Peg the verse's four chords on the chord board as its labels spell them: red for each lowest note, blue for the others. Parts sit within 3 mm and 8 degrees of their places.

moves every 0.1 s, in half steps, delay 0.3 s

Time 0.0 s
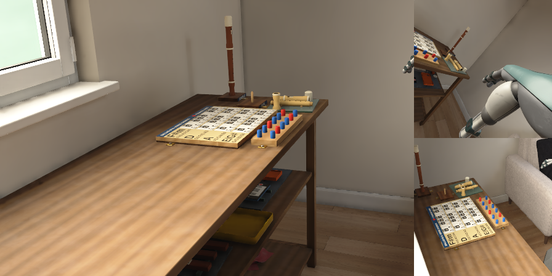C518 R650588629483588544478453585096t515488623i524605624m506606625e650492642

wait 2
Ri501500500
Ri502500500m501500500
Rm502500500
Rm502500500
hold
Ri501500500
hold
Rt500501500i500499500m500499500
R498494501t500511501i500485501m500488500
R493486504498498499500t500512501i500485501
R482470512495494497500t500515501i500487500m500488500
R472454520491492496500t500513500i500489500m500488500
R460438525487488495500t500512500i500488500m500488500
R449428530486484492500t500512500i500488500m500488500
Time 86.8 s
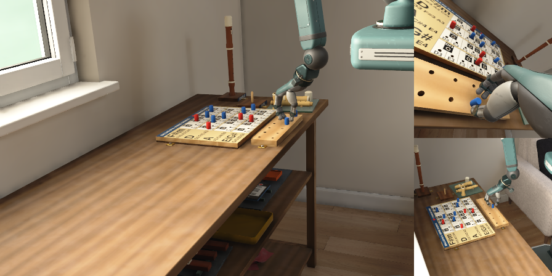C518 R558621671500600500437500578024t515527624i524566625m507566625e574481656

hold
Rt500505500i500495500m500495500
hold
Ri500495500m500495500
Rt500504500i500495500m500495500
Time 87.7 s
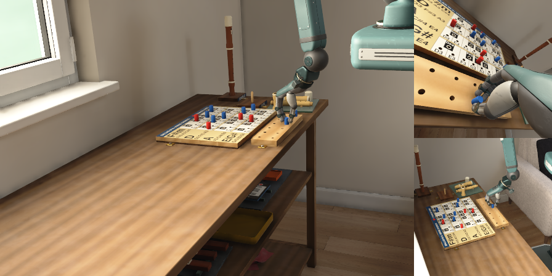C518 R558622671500600500437500578012t515533624i524560626m507560626e574482657

Rt501511496i499495498m499497497
hold
R500496500i499494498m500496498
R500488500
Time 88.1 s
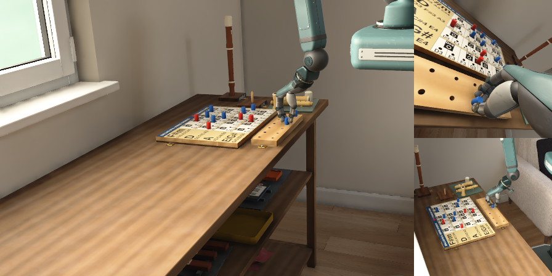C518 R558622671500600500437500578009t515533625i524558626m506557626e574482657

R500476500t501509498i498493498
R500464500
R494454508t501510498
R481450526t501511497
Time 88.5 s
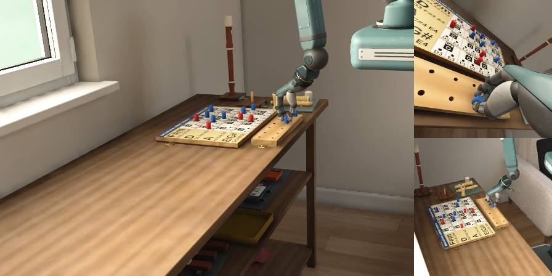C518 R558621671500600500437500578007t515535624i525558626m506557625e574481656

R464458547
R446476567m500496498
R436492578i498493497
R437504581t502512496
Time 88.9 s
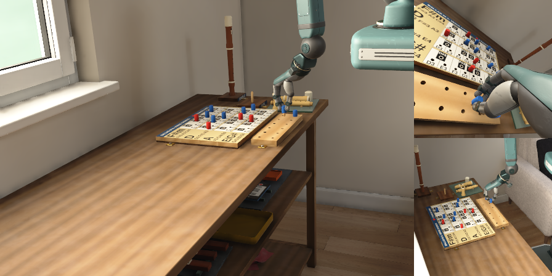C518 R554610676500600500437500578007t515535624i524558626m506557625e578470652

R448516568t502513496i498492497m500495498
R462532548
R477538529
R490532513
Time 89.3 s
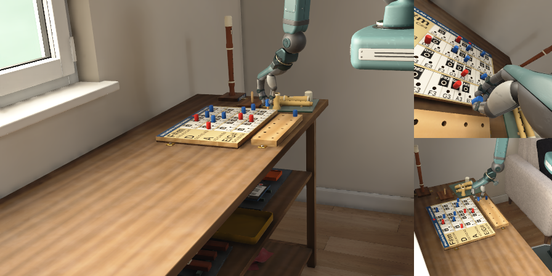C518 R543610690500600500437500578007t515535624i524558626m506557625e577471652

R498520504
R501510498
hold
hold
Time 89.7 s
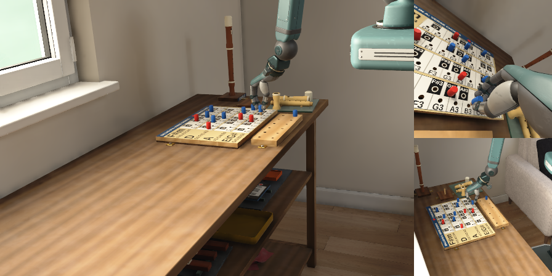C518 R538617695500600500437500578007t515535624i524558626m507557625e575479656

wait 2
R503502499
R503506499
R501508498
R500510500
R500512500
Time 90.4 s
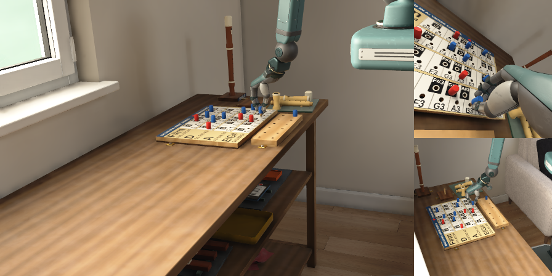C518 R539618695500600500437500578007t515535624i524558626m507557625e574481656

R500512500
R500512500
R500510500
R500506500
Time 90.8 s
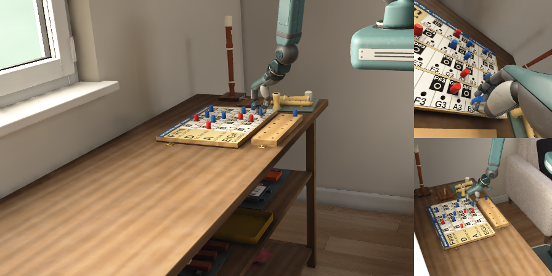C518 R539620695500600500437500578007t515535624i524558626m507557625e574483657

hold
hold
Rt501511497i499492498m499496499
Rt500504499i499497499m500498499
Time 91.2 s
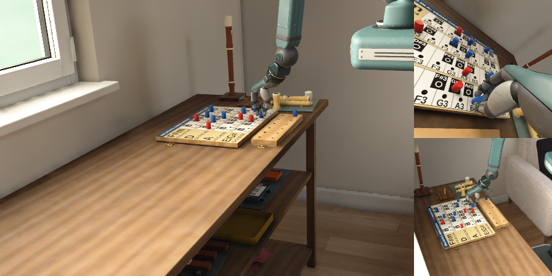C518 R539622695500600500437500578007t515535624i524558626m507557625e573484657

Rt500499500i500501500m500501500
Rt500497500i500503500m501503500
Rt500496500i500505500m500505500
Rt500493500i500508500m500509500
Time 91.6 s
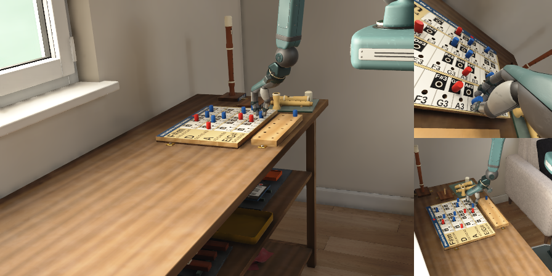C518 R539622695500600500437500578008t515535625i524558626m506557625e573484657

Ri499506500
Rt500497500m500504500
Ri500500499
hold
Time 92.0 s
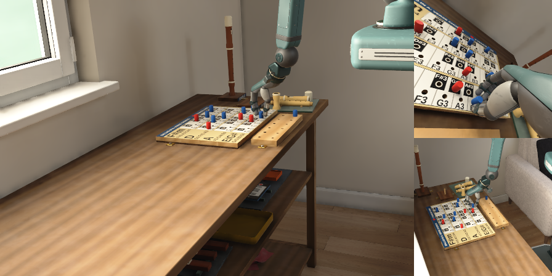C518 R539622695500600500437500578020t515529625i524565626m507564625e573484657

hold
R500492500
R502482501
R512470499500502500500
R525462499500504500500
R552468498500510500500
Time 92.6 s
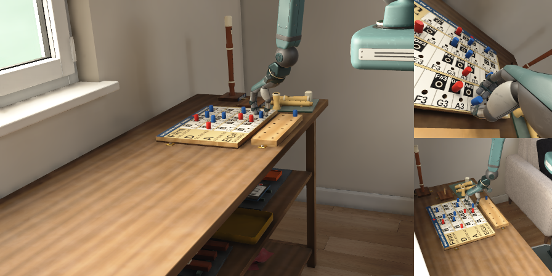C518 R539621695500600500437500578024t515527625i524566625m507566625e574483657

R579482497500514500500
R593494495500518500500
R592500497500518500500
R583508497498516499500
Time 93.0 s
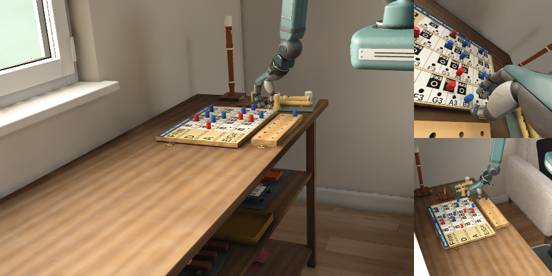C518 R544615694500600500440500580024t515527625i524566625m507566625e577477656

R570516498498514499500
R547526500500510500500
R524534500
R508532502
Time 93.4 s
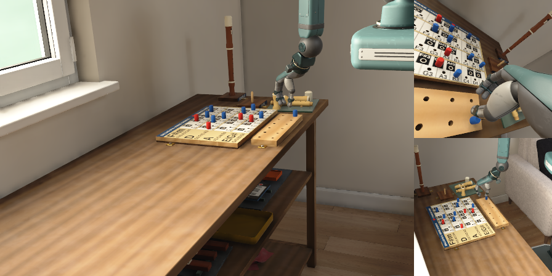C518 R564615693500600500452500588024t515527625i524566625m507566625e587475661

R502522501
R502512501
hold
hold
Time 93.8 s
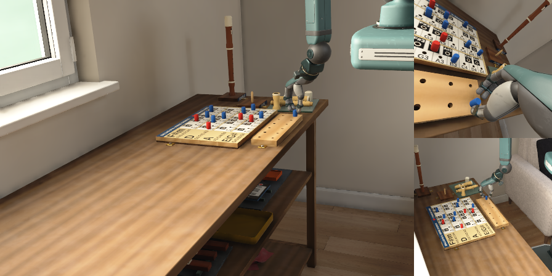C518 R568621693500600500455500589024t515527625i524566625m507566625e587481665

hold
Rt500506500i500497501m500495500
hold
Rt500506500i500496500m500495500
Rt500505500i500493500m500495500
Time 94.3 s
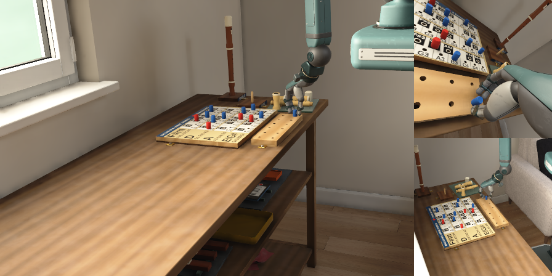C518 R569622693500600500455500589024t515527625i524566625m507566625e587482665

Rt500505500m500495500
Rt500505500i500494500m500495500
Rt501503499i499497499m500499499
Rt501508497i499496498m499498498
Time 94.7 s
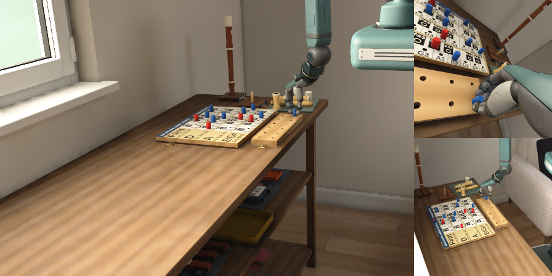C518 R569622693500600500455500589011t515534625i524561626m507560625e587482665

Rt502513495i498494497m499496497
Rt502515495i498493498m499494498
R500496500
R500488500t502512496i498491497
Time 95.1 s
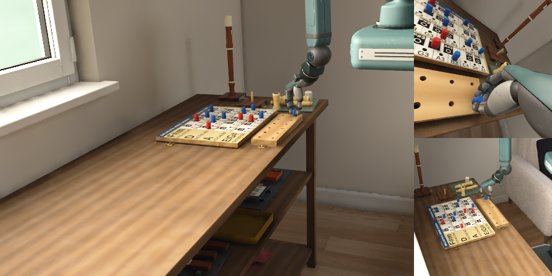C518 R569622693500600500455500589008t515536624i524559626m506558625e587482665

R500478500m500496498
R500464500t501512496
R494456508
R480450524500498500500
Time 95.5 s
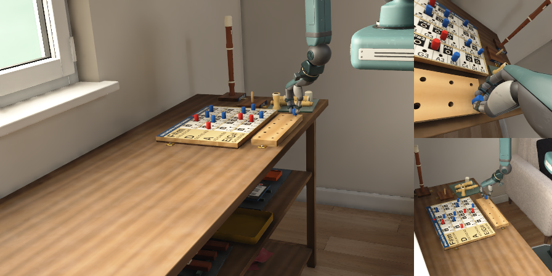C518 R569621693500600500455500589006t515537624i524560626m506557625e587481665

R464456543500496500500
R446474563500496500500
R435492576500496500500
R435504577500496500500
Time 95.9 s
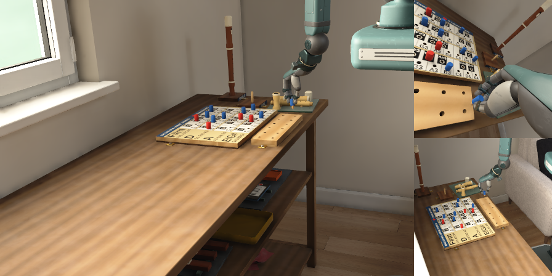C518 R566611696500600500454500589006t514536624i524559626m506557625e589473661

R443514568500496500500
R460528547
R476538528
R488534512
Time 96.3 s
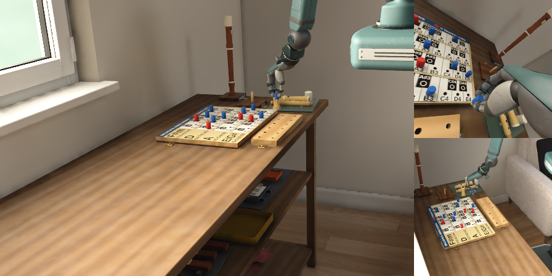C518 R552611713500600500451500587006t514536624i524559626m506557625e586476661

R496524503
hold
hold
hold
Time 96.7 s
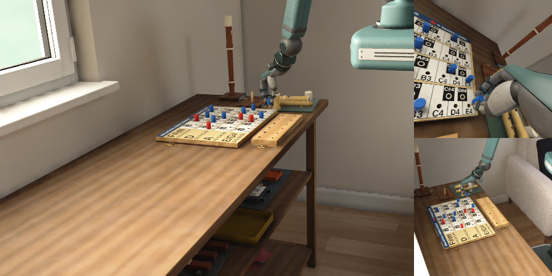C518 R549618717500600500450500587006t514536624i524559626m506557625e583484664

hold
R501502498
R499504497500498500500
R499508497
R500510500
R500512500500500500500
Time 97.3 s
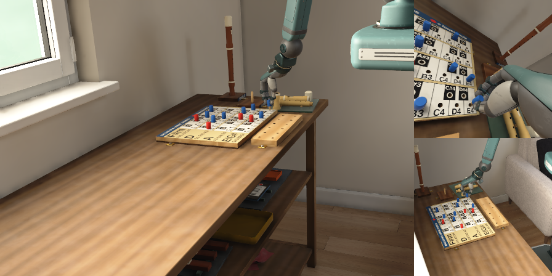C518 R549618717500600500450500587006t514536624i524559626m506557625e583484664

R500512500
R500510500
R500510500
R500510500
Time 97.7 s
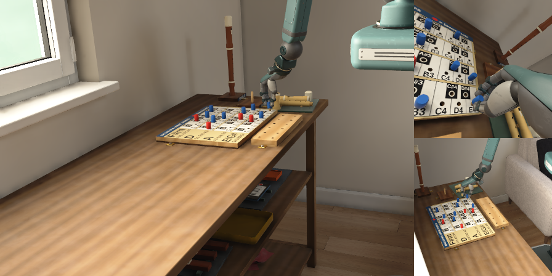C518 R549620716500600500450500587006t514536624i524559626m506557625e583486665

hold
hold
R500500500t501511496m500498499
Rt500505499i499496499m500499500
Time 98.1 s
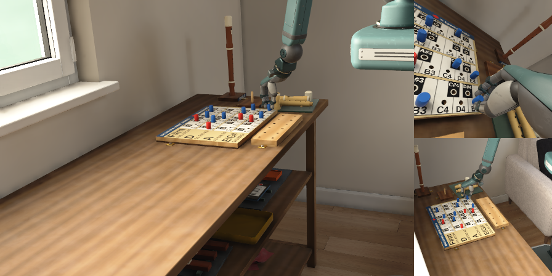C518 R549622716500600500450500587006t514536624i524559626m506557625e582488665

Rt500499500i500501500m500501500
Rt500497500i500503500m500502500
Rt501496500i500505500m500504500
Rt501492500i500507500m500509500
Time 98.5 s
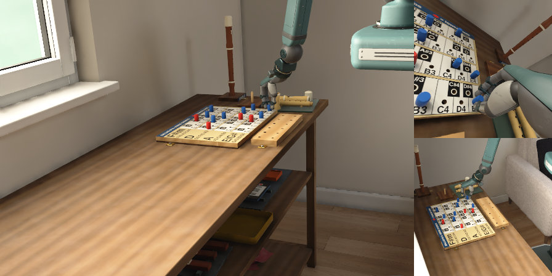C518 R549622716500600500450500587007t514536624i524559626m506557625e583488665

hold
Rt501496500i500502500
Rm501501501
R500494500
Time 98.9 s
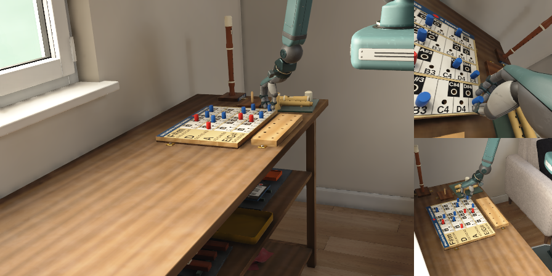C518 R549622716500600500450500587019t514530624i524565626m506563625e582488665

R500486500
R500472500
R501460498
R504446495
